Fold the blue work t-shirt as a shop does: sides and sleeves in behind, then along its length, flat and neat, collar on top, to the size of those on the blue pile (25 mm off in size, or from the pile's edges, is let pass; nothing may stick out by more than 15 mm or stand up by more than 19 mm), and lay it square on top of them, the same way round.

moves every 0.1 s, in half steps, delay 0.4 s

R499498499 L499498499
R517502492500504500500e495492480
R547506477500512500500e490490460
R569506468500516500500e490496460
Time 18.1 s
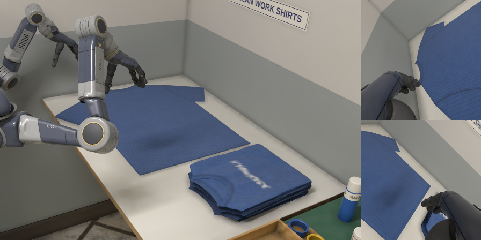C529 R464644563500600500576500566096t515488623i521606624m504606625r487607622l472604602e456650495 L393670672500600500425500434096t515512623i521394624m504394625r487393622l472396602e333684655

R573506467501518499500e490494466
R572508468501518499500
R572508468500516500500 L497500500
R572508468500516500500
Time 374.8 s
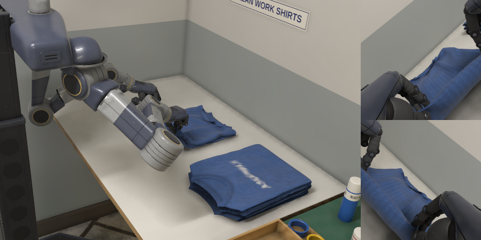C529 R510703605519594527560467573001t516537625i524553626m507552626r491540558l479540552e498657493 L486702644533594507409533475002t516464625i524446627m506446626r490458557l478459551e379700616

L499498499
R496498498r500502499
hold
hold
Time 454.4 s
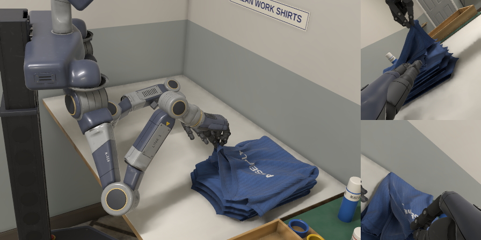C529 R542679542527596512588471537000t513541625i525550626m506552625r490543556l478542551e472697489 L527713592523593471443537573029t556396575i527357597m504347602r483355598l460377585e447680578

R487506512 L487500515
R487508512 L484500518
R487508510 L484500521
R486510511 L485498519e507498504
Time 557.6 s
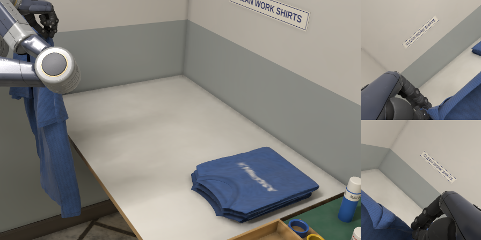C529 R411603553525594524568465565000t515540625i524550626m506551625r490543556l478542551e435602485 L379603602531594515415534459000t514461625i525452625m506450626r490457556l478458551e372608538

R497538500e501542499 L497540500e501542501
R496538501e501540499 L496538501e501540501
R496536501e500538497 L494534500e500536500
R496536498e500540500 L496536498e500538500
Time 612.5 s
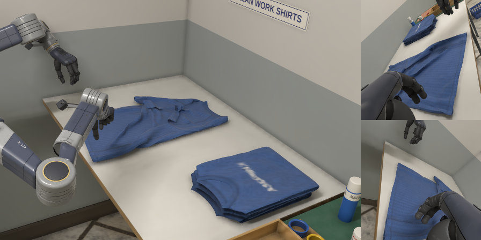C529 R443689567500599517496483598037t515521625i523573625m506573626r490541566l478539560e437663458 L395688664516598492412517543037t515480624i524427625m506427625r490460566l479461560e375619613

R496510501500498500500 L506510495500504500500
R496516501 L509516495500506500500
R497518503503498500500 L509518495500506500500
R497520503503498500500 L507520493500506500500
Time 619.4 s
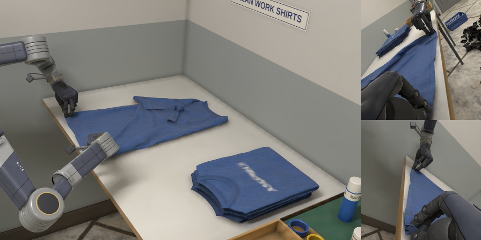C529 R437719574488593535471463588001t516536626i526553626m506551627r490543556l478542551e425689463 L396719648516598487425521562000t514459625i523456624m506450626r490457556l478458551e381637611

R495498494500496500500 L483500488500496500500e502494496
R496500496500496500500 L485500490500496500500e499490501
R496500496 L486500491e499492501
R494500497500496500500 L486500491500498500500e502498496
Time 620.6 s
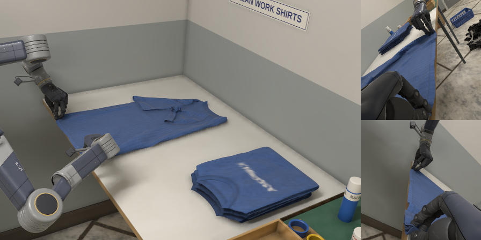C529 R435719571486593534465463586001t516536626i526553626m506551627r490543556l478542551e424689462 L388719642517598488420520557000t514458625i523455624m506450626r490457556l478458551e382635608

hold
R499500499
R500500494 L496500498
R500500492
R499500490
R498500489 L497498497
R499500487 L494500497
R502500487
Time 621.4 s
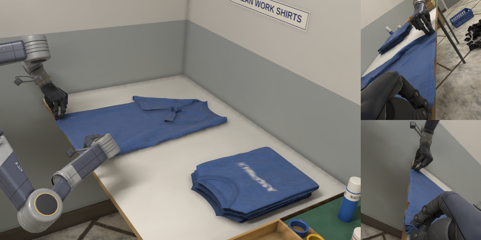C529 R435720571486593534465463586001t516536626i526553626m506551627r490543556l478542551e424689462 L388720642517598488420520557000t514458625i523455624m506450626r490457556l478458551e382635608

R500500489
R500498489 L497498497
R500500489500498500500
R500500492 L496500498
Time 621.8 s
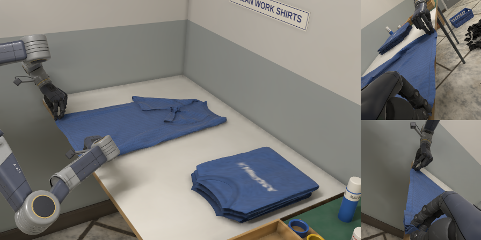C529 R435720569486593534465463586001t516536626i526553626m506551627r490543556l478542551e423689460 L387720642517598488420520557000t514458625i523455624m506450626r490457556l478458551e382635608

R500500494
R499498496e503496497
Re504494496
R499500499 L499498499
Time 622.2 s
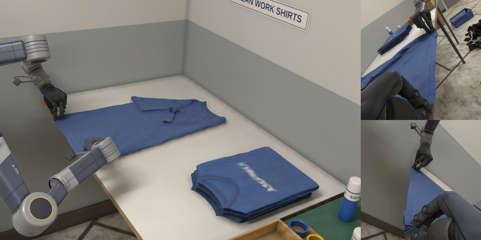C529 R436720566486593534464463586001t516536626i526553626m506551627r490543556l478542551e422690459 L387720642517598488420520557000t514458625i523455624m506450626r490457556l478458551e382635608

hold
L499498499
L499492499499500499500
L500484497
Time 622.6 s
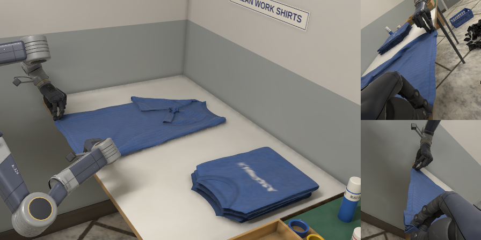C529 R436720565486593534464463586001t516536626i526553626m506551627r490543556l478542551e422689458 L387720642517598488420520557000t514458625i523455624m506450626r490457556l478458551e382635608

L500478494499500499500
R499498499 L503476492e499480496
L505476490499502499500
L505476490497502497500
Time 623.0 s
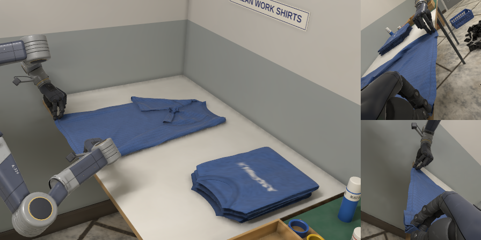C529 R436720565485593534464463586001t516536626i526553626m506551627r490543556l478542551e422689458 L387719641517598488420521557000t514458625i523455624m506450626r490457556l478458551e382635608

L503476489
L506476486500502497500
L510478485501502499500
L510478482503502503500
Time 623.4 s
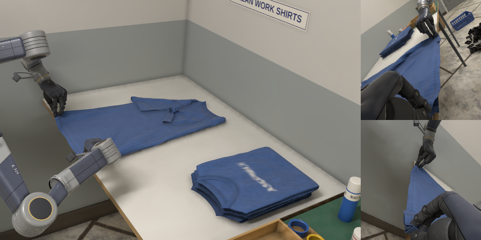C529 R436720565485593534464463586001t516536626i526553626m506551627r490543556l478542551e422689458 L388714640518597487421522557000t514458625i523455624m506450626r490457556l478458551e382631606

L512478478503502506500
L516480474503502506500
L518482472504502504500e504478461
L518482469504502504500e503476459
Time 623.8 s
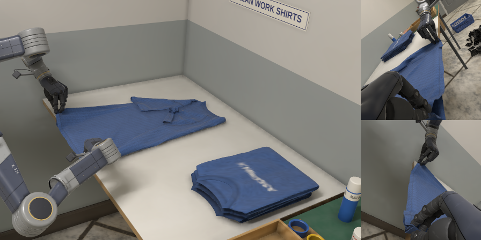C529 R436720565485593534464463586001t516536626i526553626m506551627r490543556l478542551e422689458 L390709637519597487422523558000t514458625i523455624m506450626r490457556l478458551e383628603

L518486469504502504500e504482455
L519490468504502504500e503488459
L519496468504502507500
L519498471507500510500
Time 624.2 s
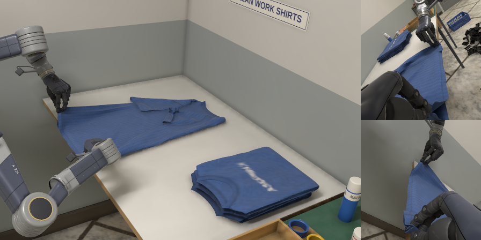C529 R436720565485593534464463586001t516536626i526553626m506551627r490543556l478542551e422689458 L394705631514598489422518560000t514458625i523455624m506450626r490457556l478458551e384623595

L519504471508500509500
L521510470508500509500
L519514471508500509500
L518514472508500509500
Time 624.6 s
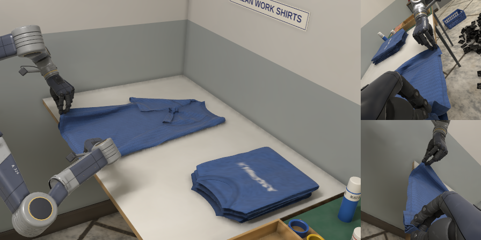C529 R436720565485593534464463586001t516536626i526553626m506551627r490543556l478542551e422689458 L398703625509599492422512562000t514458625i524455624m506449626r490457556l478458551e385620585

L516514474508500509500e503528451
L513516476508500509500
L512518478507500507500
L510518482505500506500
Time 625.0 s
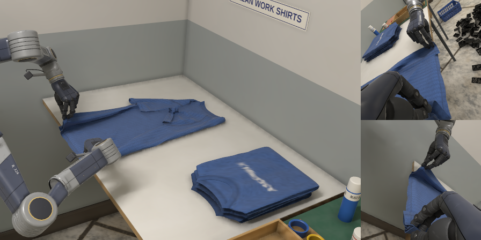C529 R436720565485593534464463586001t516536626i526553626m506551627r490543556l478542551e422689458 L403706619502600498422503562000t514458625i524455624m506449626r490457556l478458551e385620574

L509518483503500506500
L509518486504500504500
L507518487504500504500
L507518487504500504500
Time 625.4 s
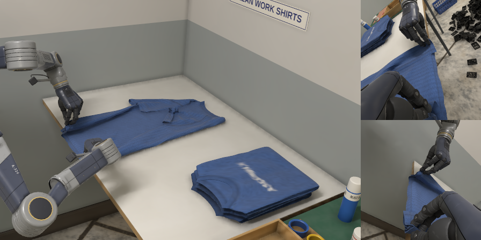C529 R436720565485593534464463586001t516536626i526553626m506551627r490543556l478542551e422689458 L406710614495600504422494562000t514458625i524455624m506449626r490457556l478458551e385625564

L505518490504500504500
L503516492503500503500
hold
hold
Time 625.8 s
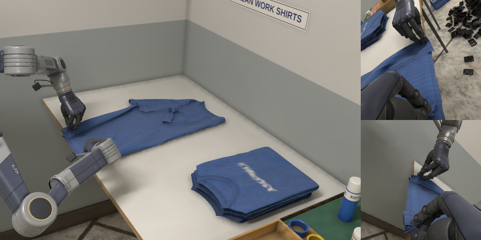C529 R436720565485593534464463586001t516536626i526553626m506551627r490543556l478542551e422689458 L408714611491599507422489562000t514457624i524455624m506449626r490457556l478458551e385628560

hold
hold
hold
hold
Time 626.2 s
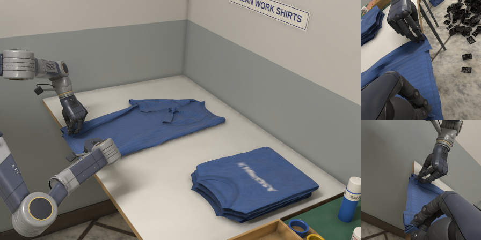C529 R436720565485593534464463586001t516536626i526553626m506551627r490543556l478542551e422689458 L409717609489599508422486562000t514457624i524455624m506449626r490457556l478458551e385630558

L496500501
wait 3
R499502501 L499502501497500497500
R501504501 L500504500495502494500
L500508500492504491500
L500510500492504488500
L499508501492502488500e506500530
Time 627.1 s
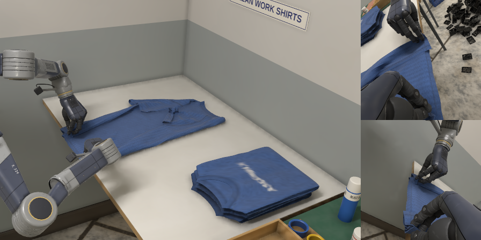C529 R436720565485593534464463586001t516536626i526553626m506551627r490543556l478542551e422689458 L409717610490599508422487562000t514457624i524455624m506449626r490457556l478458551e385630558

L497506500492502491500
hold
hold
L500500500
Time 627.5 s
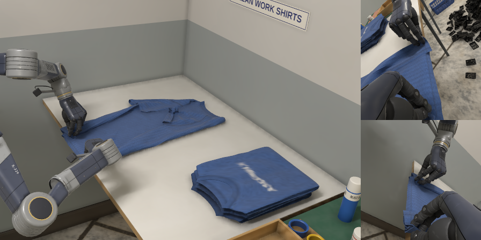C529 R437720565485593534464463586001t516536626i526553626m506551627r490543556l478542551e422689459 L410719609497600503423496564000t514457624i524455624m506449626r490457556l478458551e386631561

hold
hold
Rt504540480i493481491m498480487r500500501 Lt506464481i494513494m498517489l500500501
Rt501522490i496495496m499494493r500499502l500499501 Lt504483491i498501498m500504494r500500503l501501503
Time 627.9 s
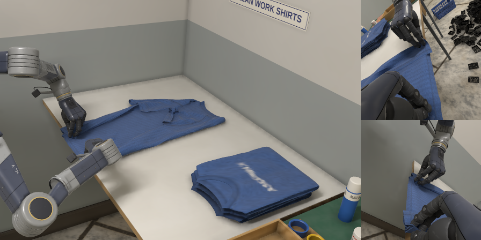C529 R437720565485593534464463586001t516537626i526553626m506551627r490543556l478542551e422689459 L410719609499600500424500565000t514457624i524455624m506449626r490457556l478458551e387630565

Rt499498498i499511500m500511498r500498506l501499504 Lt502508499i501485502m500488499r500502508l501502507
Rt499487499i499515499m500516498r500497507l501498505 Lt501519500i501480501m500482499r500502506l501502505
R497500500t499483500i499515499m500518500r500499508 Lt501523501i499478500m499483500
Ri499510499m500512500 Lt500517501m500489501r500500502l500500502
Rt499488501i500503500m500504500r500500502l500500502 Lt500505500i499493500m500497500l500500502
Rt499489501r500500501 Li500499500r500500502
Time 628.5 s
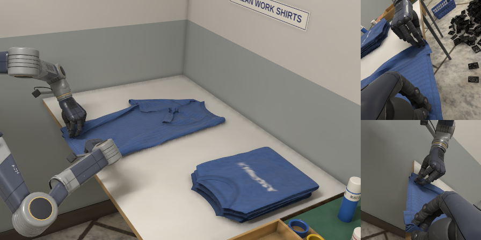C529 R437721565486593534464463586003t516538624i524557626m506555625r490542558l478541552e422689459 L410719609499600500424499565000t514457623i524450625m507445625r490458559l479459554e387631564

R500502500499500499500t499489501l500500502 L500500500500500497500r500500502l500500502
R500502497494500497500t499489501 L500500497499500496500m500501500
R500504494490500495500t499489501 L500500497497500497500r500501501
R502504493490500495500t499490502l500499501 L503498497497500497500
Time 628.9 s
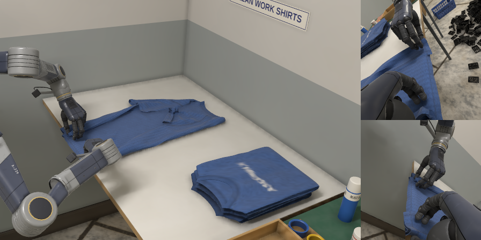C529 R436720565485593535464463586028t515528623i523571625m506571625r490540566l478540557e422689459 L410719609499600500424500565034t515478624i523429625m506429625r490459564l478460558e387631565

R503504494490500495500 L504498496497500497500
R502504493487500495500t499491502 L503500494497500497500
R502504493487500495500l501500501 L502500496497500497500
R500504494490500495500 L503500497497500497500
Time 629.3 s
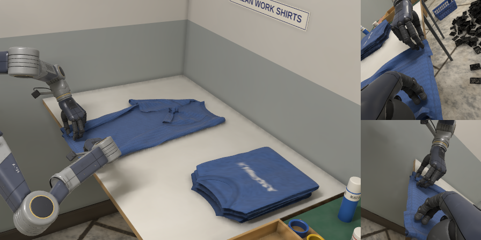C529 R437720565487594531464466587030t515525623i524570625m506570625r490540566l478540558e423688459 L410719609501600499424502565032t515477624i524430625m506430625r490459566l478460560e387631565

R500504494490500495500 L503498497497500497500
R500504494490500495500 L502498496497500497500
R500502494490500495500t500494501 L504498496496500496500
R500498497492500497500t500495501 L504498496495500494500
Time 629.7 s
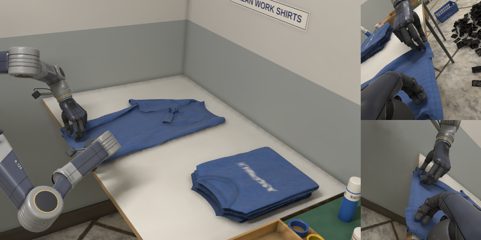C529 R437720564490597524463474589033t515522624i524570625m506570625r490540566l478539559e426684459 L412719608503600497424504565032t515477624i524430625m506430625r490460566l478460560e387631565

R499492499t500497501 L507498496493500493500
R499486501496500498500t500500501e511484500 L509498495495500491500
R499484501496502498500t500505499e513480502 L507496493493500490500
R497484500496502498500t500506499 L506494492490500490500
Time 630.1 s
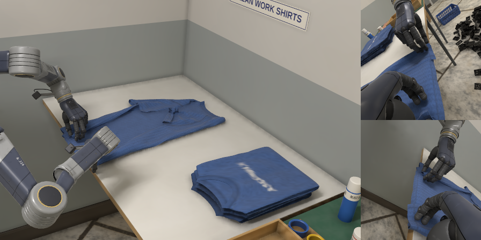C529 R438720562493598517462482591035t515520625i524570625m506570625r490540566l479539560e429681459 L413719607506600495424508564032t515477624i524430625m506430625r490460566l478460560e387631566

R499484501494500497500 L507496490490500490500
R498484504494500497500t500503499 L510498488490500490500
R500484503494502497500 L510496488492500488500
R499484501494502497500 L506496489492500488500
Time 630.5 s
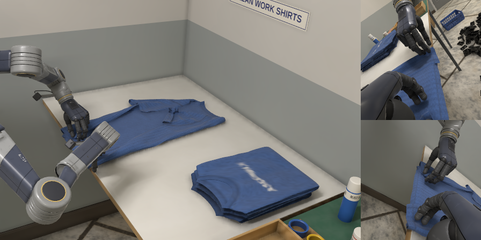C529 R438718562494599513463486592037t515518626i524570625m506570625r490540566l479539560e431677460 L415719605512599490425516564032t515477624i524430625m506430625r490460566l478460560e387631568

R497484503494500497500 L503486492492500491500e500492514
R498486504494500497500 L500468497e497480508
R498488504493502498500 L497458500499498499500e493468493
R498490504493502498500 L497458500501496501500
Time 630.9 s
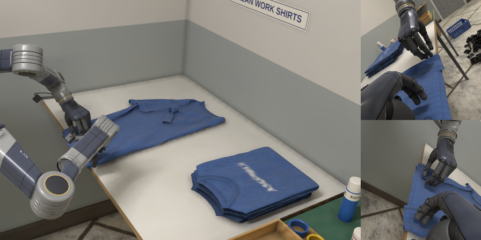C529 R439715562496600509463490592032t515524624i524570625m506570625r490540566l479539560e434674461 L418718603520597483426526562032t515477624i524430625m506430625r490460566l478460560e388631571

R498490507494502497500 L496462504503492503500
R500488508494502497500 L493464510501490504500
R498490510493500498500 L488466517501488504500e496494484
R498492510493500498500 L485468519503488503500e499508479
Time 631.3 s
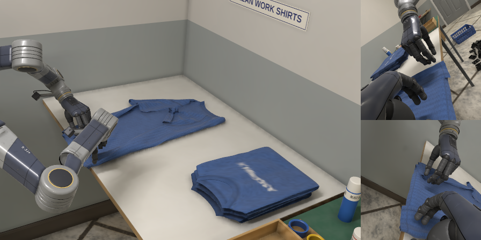C529 R439712563498600505464495593031t515524624i524570625m506570625r490540566l479539560e436670462 L419712601524595480427531561032t515477624i524430625m506430625r490460566l478460560e387627571

R497492511494502497500 L484472524504490504500e499506484
R498492510494502497500 L484474526503490503500e500506494
R498492510494502497500 L481476529503490503500e501508501
R498494510494502497500 L479480530501490504500
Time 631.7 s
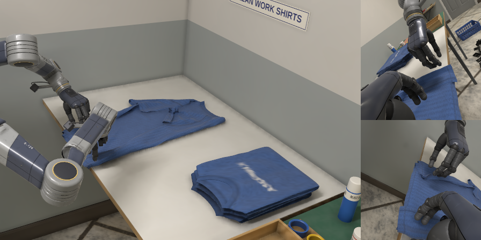C529 R439710564500600500464500593031t515524624i524570625m506570625r490540566l479539560e439667466 L418704604522596483422528556032t515477624i524430625m506430625r490460566l478460560e385622567

R497496511494500497500 L481482532501490504500
R500498511494500497500 L481484532503492503500
R498498510 L481488529501494501500
R497498508497502500500 L481490526501494501500
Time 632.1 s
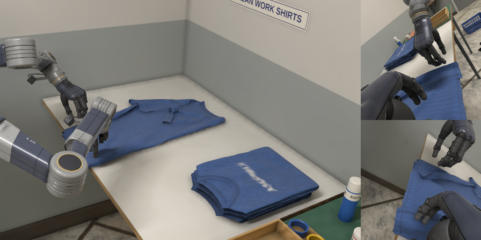C529 R439709566502600495466505594031t515524624i524570625m506570625r490540566l479539560e441664469 L414699609521597487417524550032t515477624i524430625m506430625r490460566l478460560e385623565

R497498506 L484492521501494501500
R497498503499500499500
hold
hold
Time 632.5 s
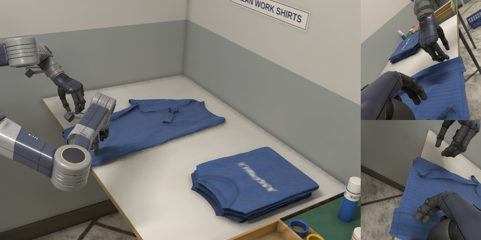C529 R439709568503600492466509594031t515524624i524570625m506570625r490540566l479539560e443662473 L411695616519598490414522545032t515477624i524430625m506430625r490460566l478460560e385623568

hold
hold
R496502504497500500500
R494504508494500497500
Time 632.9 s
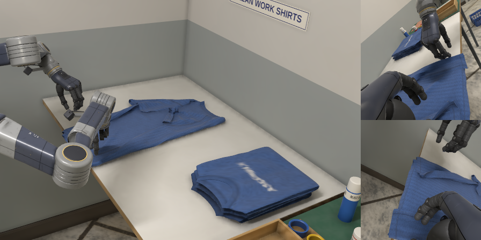C529 R439708569504599490467510594031t515524624i524570625m506570625r490540566l479539560e443661474 L409694619519598491412521543032t515477624i524430625m506430625r490460566l478460560e386623569

R493508513493500496500e508486523
R493512513492500497500e508486526
R491514511492500497500
R491516511492500497500
R494516508490500495500
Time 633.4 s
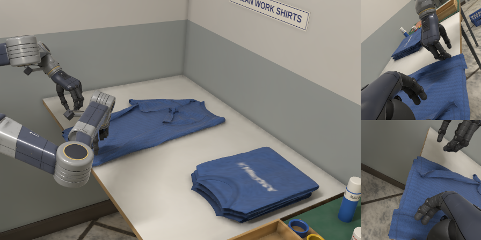C529 R439709570504599488467512594031t515524624i524570625m506570625r490540566l479539560e444660476 L409694618519598491412521543032t515477624i524430625m506430625r490460566l478460560e386623569

R496518507490500495500
R494518505
R497520503497500500500
R497518500
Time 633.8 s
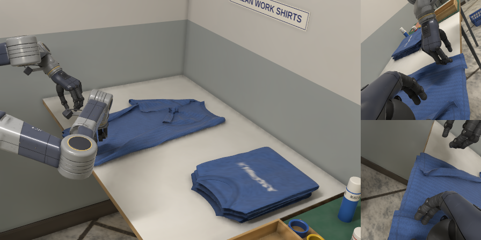C529 R438712572506598482467519593031t515524624i524570625m506570625r490540566l479539560e445658481 L409695619519598491412521543032t515477624i524430625m506430625r490460566l478460560e386623569

R496514501
R496508504
R494502508
R494500508
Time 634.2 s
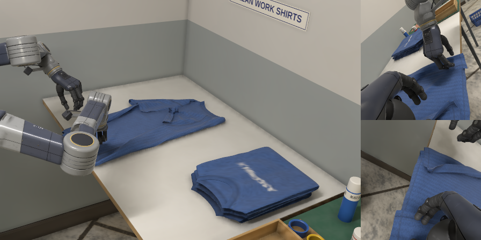C529 R437716573508597477468524591031t515524624i524570625m506570625r490540566l479539560e445659485 L409695619519598491412521543032t515477624i524430625m506430625r490460566l478460560e386623569

R494498508
R493498510
R493498510
R494498508
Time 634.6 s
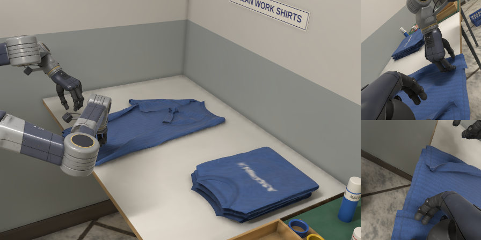C529 R437719574508597477467524591031t515524624i524570625m506570625r490540566l479539560e445660486 L409695619519598491412521543032t515477624i524430625m506430625r490460566l478460560e386623569

R494498508
R493500510
R491500508e501496510
R493498507e501496510
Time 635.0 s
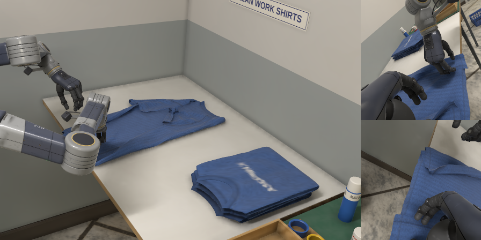C529 R436719576508597477467524591031t515524624i524570625m506570625r490540566l479539560e445660488 L409695619519598491412521543032t515477624i524430625m506430625r490460566l478460560e386623569

R494498508e501496510
R493500510
R493500510
R494498508
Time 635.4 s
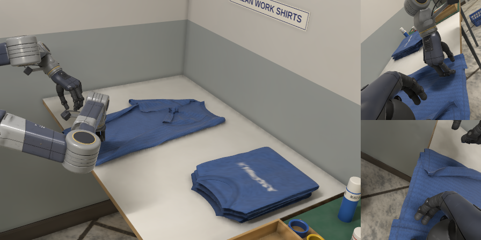C529 R435719578508597477467524591031t515524624i524570625m506570625r490540566l479539560e445660490 L409695619519598491412521543032t515477624i524430625m506430625r490460566l478460560e386623569

R494498508
R494498508
R493500507
R494500505
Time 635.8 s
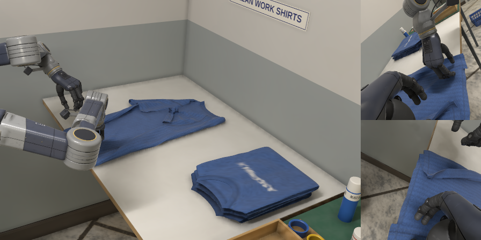C529 R434719580508597477467524591031t515524624i524570625m506570625r490540566l479539560e445659492 L409695619519598491412521543032t515477624i524430625m506430625r490460566l478460560e386623569

hold
hold
R499498499
hold
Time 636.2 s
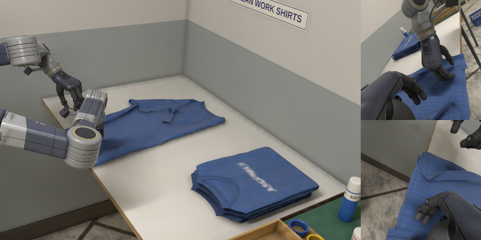C529 R433719582508597477468524591031t515524624i524570625m506570625r490540566l479539560e445659494 L409695619519598491412521543032t515477624i524430625m506430625r490460566l478460560e386623569

R499496499506500500500
R500494497511500503500
R500494497513500505500
R503494497515500505500
R501494499517500506500
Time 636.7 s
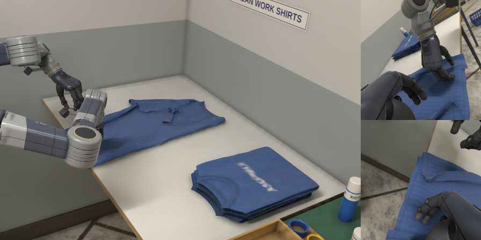C529 R433719582508597478467524591031t515524624i524570625m506570625r490540566l479539560e445659494 L409695619519598491412521543032t515477624i524430625m506430625r490460566l478460560e386623569

R501496499520500506500
R500498497520500506500
R499498496520500506500
R500498497520500506500e485526470
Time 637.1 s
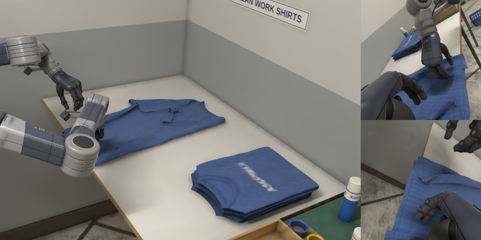C529 R433718582505599488467513593031t515524624i524570625m506570625r490540566l479539560e444663489 L409695619519598491412521543032t515477624i524430625m506430625r490460566l478460560e386623569

R500498497518500508500
R499504496518500508500
R499508499517500506500
R499510499514500503500
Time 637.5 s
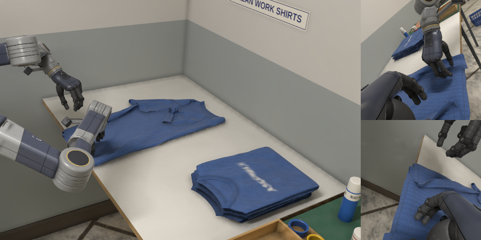C529 R433717582499600503466497594031t515524624i524570625m506570625r490540566l479539560e442669481 L409695619519598491412521543032t515477624i524430625m506430625r490460566l478460560e386623569

R499510499511500503500
R496508498
hold
hold
